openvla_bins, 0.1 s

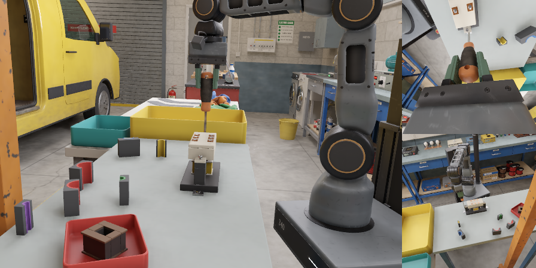R 15 -129 918, -4 99 15, -100 -5 7, 31. Base. Camera 298, 4 -97 -22

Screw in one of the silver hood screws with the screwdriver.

128 127 126 133 125 127 0 128 128 128
